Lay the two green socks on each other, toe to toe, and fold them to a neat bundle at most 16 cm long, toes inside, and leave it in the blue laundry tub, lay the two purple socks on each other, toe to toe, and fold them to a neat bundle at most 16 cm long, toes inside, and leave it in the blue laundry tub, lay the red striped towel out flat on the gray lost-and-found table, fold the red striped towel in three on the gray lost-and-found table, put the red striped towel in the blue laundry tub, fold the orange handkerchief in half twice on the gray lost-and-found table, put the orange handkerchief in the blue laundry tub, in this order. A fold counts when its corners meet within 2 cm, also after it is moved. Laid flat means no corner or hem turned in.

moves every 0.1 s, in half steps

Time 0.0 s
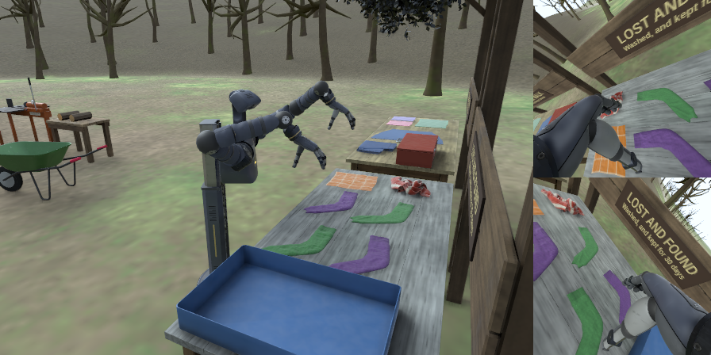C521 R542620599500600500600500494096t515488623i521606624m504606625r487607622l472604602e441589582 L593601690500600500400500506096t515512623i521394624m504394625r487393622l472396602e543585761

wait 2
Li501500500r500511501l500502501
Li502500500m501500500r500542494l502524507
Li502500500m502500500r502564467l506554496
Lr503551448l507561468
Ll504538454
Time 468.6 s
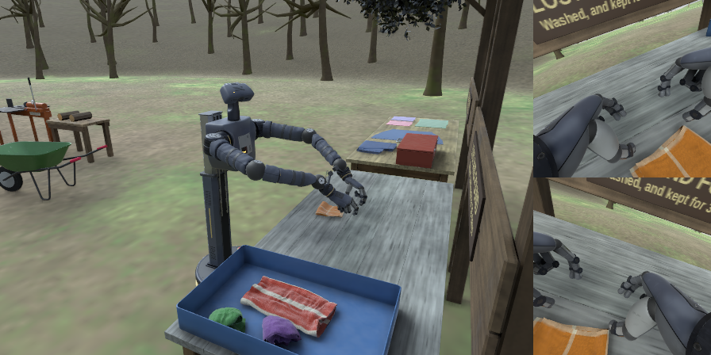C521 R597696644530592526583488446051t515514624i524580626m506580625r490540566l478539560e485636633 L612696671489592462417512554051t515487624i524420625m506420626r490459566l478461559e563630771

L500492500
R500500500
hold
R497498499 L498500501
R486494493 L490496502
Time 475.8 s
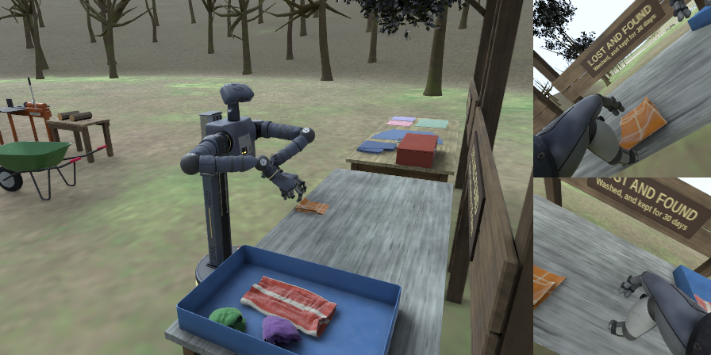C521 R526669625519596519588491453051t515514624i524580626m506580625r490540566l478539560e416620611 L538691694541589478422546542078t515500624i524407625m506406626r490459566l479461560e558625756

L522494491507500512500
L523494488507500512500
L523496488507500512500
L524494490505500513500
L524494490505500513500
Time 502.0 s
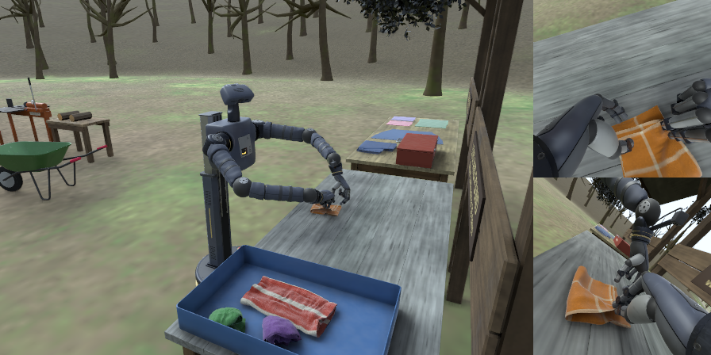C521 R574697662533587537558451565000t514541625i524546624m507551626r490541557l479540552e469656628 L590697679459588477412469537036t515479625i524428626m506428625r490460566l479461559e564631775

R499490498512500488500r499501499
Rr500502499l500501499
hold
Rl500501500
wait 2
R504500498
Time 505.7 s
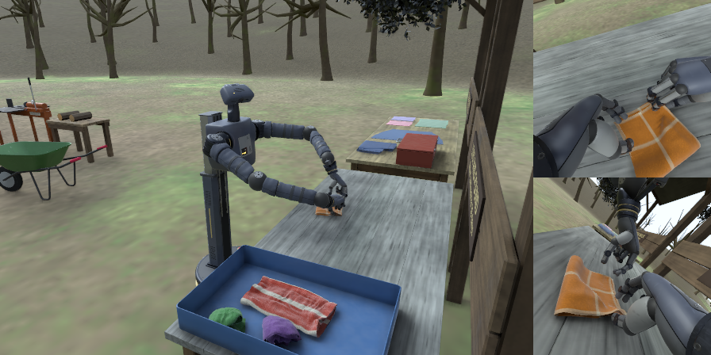C521 R585702657527590534557457570032t515523624i524570625m506571625r490541562l479539558e487653641 L589696685469591472408479534036t515479625i524428626m506428625r490460566l479461559e565629784

R504500505492500506500t500496500i499505500m500503500r500500502
R504498505492500506500m500499500r500500502
R503498503492500506500i500499500r500500502
R503496503492500506500r500500502
R503498503492500508500
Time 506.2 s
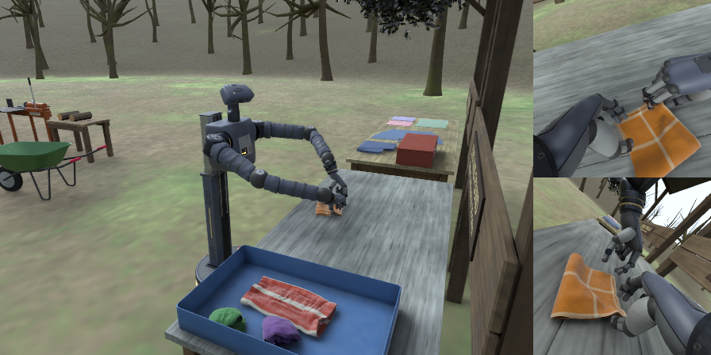C521 R586702658522594527559466573034t515522624i524572625m506572625r490541565l478539560e488650641 L589696685469591472408479534036t515479625i524428626m506428625r490460566l479461559e565629784

R503498503492500508500r500499501
hold
hold
R498496501
R497490499
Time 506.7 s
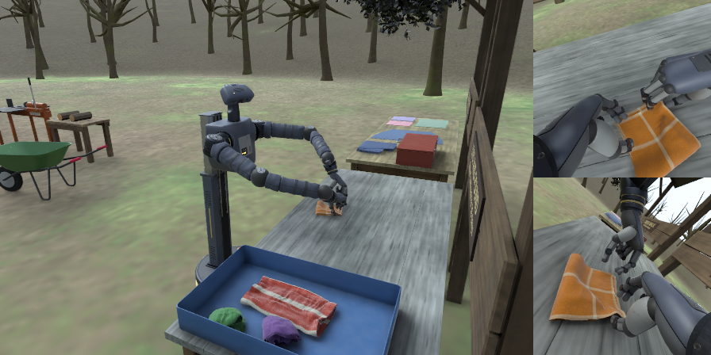C521 R586701658519595524560469574034t515522624i524571625m506571625r490540566l478539560e489648642 L589696685469591472408479534036t515479625i524428626m506428625r490460566l479461559e565629784

R498480496
R496474495
R492470492
R488470488500502500500
R480474478500506500500
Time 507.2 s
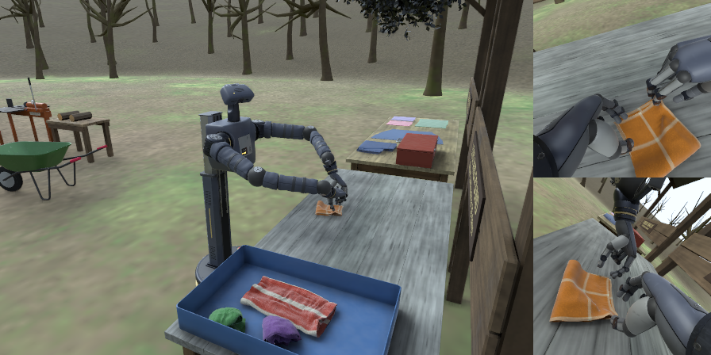C521 R584694656520595524561469573034t515522624i524571625m506571625r490540566l478539560e486646637 L589696685469591472408479534036t515479625i524428626m506428625r490460566l479461559e565629784

R472480471500510500500e457488455
R464482466500512500500
R460484463500514500500
R460486463500514500500
R462486462502514499500
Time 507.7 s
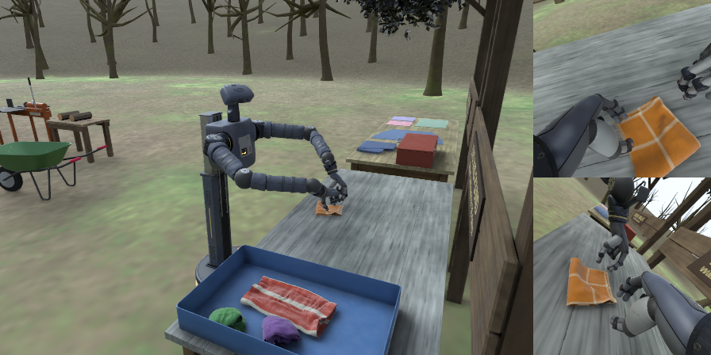C521 R574689646523595521569469565034t515522624i524571625m506571625r490540566l478539560e472643625 L589696685469591472408479534036t515479625i524428626m506428625r490460566l479461559e565629784

R462484462502514499500
R464486466500512500500
R474488474500508500500e468486481
R484492483501506502500
hold
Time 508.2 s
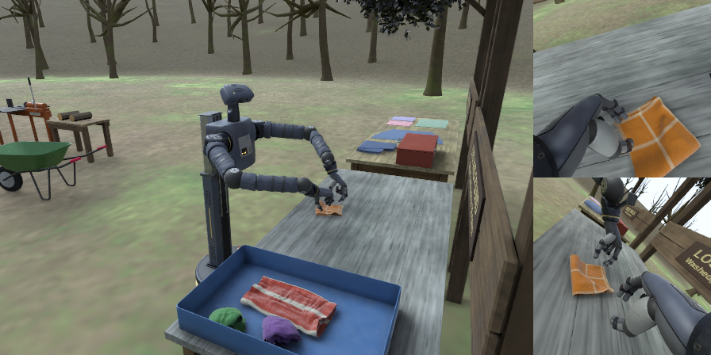C521 R567686639524595519575469558034t515522624i524571625m506571625r490540566l478539560e461641618 L589696685469591472408479534036t515479625i524428626m506428625r490460566l479461559e565629784

hold
R500500500
hold
L496500500
L482498503507500497500
L464496507516500497500e500476489
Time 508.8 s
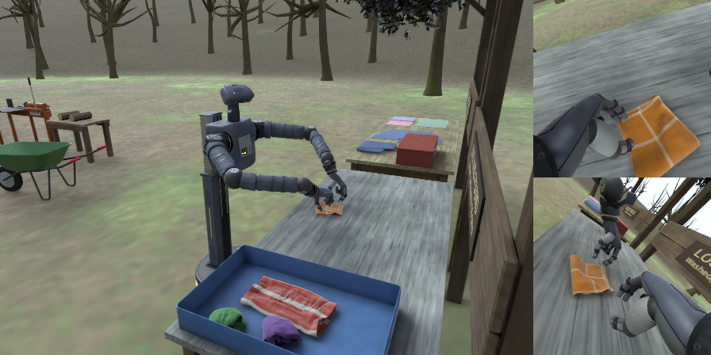C521 R567687638524595519575469558034t515522624i524571625m506571625r490540566l478539560e461641618 L587696685469591474408479533036t515479625i524428626m506428625r490460566l479461559e565629784

L446490506523500497500e499468477
L434490509527500497500e497470468
L430490508529500496500e496472465
L430494510529500496500e492472462
L434496509525502498500
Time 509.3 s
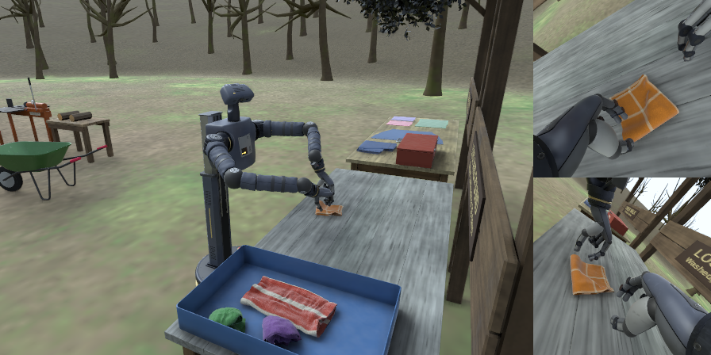C521 R567687638524595519575469558034t515522624i524571625m506571625r490540566l478539560e461641618 L570694688472596496407475528036t515479625i524428626m506428625r490460566l479461559e564621775

L442502507523502497500
L462512503514500498500
L483524501
L502528499
R501500502 L514526496
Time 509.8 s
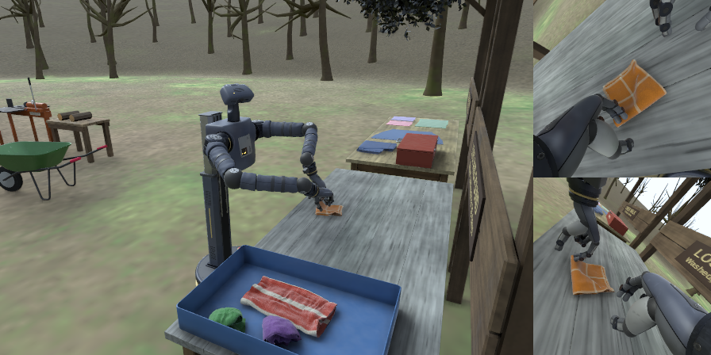C521 R567687638524595519575469558034t515522624i524571625m506571625r490540566l478539560e461641618 L562699689474596507407473525036t515479625i524428626m506428625r490460566l479461559e563621769

L519522494
L523518492
L525514492
L527508493
L530506494
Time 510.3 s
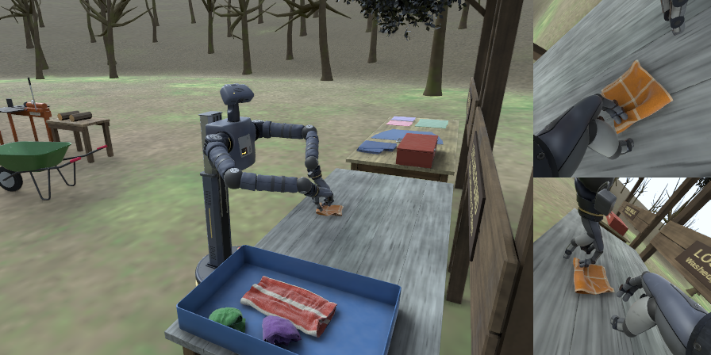C521 R567687638524595519575469558034t515522624i524571625m506571625r490540566l478539560e461641618 L568703687474596507407473525035t515479625i524428625m506428625r490460566l479461559e562625768

L531504491e497500488
L529502492
L529500492
L528500490500500500500
L529500492i500498500
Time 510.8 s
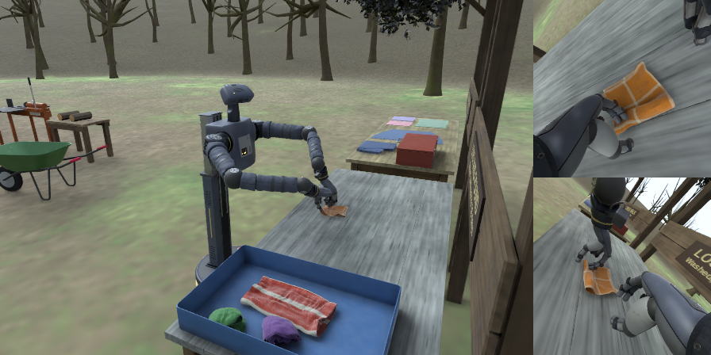C521 R567687638524595519575469558034t515522624i524571625m506571625r490540566l478539560e461641618 L576703685473596507407472525035t515479625i524429625m506428625r490460566l479461559e562626765

L530500494
L529500492
L529502492
L529498492
L525486492
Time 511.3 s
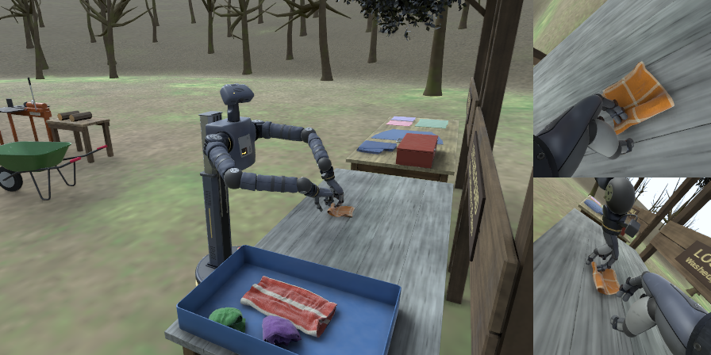C521 R567687638524595519575469558034t515522624i524571625m506571625r490540566l478539560e461641618 L585703683473596507407472525036t515479625i524428625m506428625r490460566l479461559e560627763

L517474495i499498500
L510468498i499500500
L506468499i500501500
L505478507497500499500e505480511
L506488515495502498500
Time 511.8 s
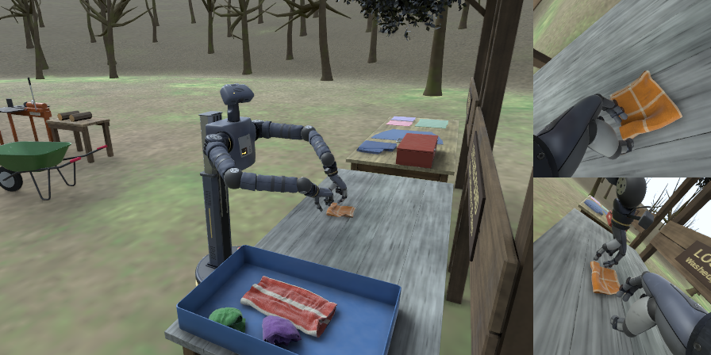C521 R567687638524595519575469558034t515522624i524571625m506571625r490540566l478539560e461641618 L588696682474596506407473525036t515479625i523428625m506428625r490460566l479461559e561624763

L509490527490502496500
L509488537484502494500
L512484545482504493500
L512484545482504493500
L512486543482504494500
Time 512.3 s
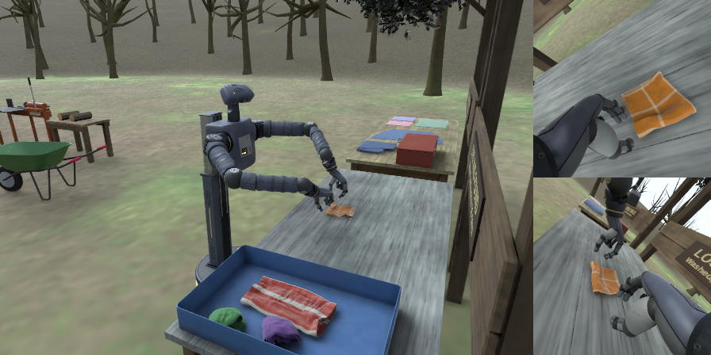C521 R567687639524595519575469558034t515522624i524571625m506571625r490540566l478539560e461641618 L591693692480598493407483531036t515479625i524428625m506428625r490460566l479461559e565621781

L512486538484504494500
L508490529487502495500
L504492520492500497500
hold
hold
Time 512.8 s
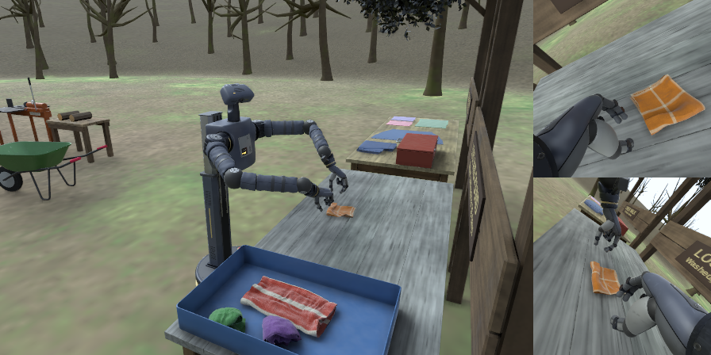C521 R567687639524595519575469558034t515522624i524571625m506571625r490540566l478539560e461641618 L593690698484597484406490534036t515479625i524428625m506428625r490460566l479461559e566622793

hold
hold
R491496495500504500500 L504504483501502497500t500502500i500498500m500498500
R483490490501512502500 L507508465505502496500
R469486478502520506500 L506510447508504492500
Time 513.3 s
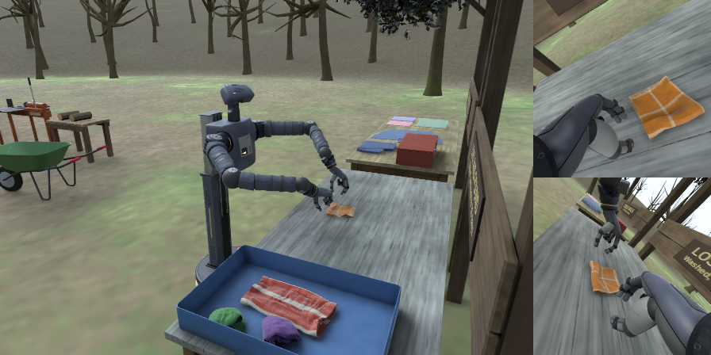C521 R565686638524595518578470555034t515522624i524571625m506571625r490540566l478539560e458640617 L594691695485598486407491535038t515480625i524426625m506426625r490460566l479461559e566622788

R459480470504526509500 L506510437509504490500e493498423
R452476468504530509500 L507512434511504489500e488498416
R450476469505532511500 L509512433511504489500e482506416
R449476467505534511500 L509512435509504490500e478514418
R449474467505534511500 L508512438509502490500e473514420
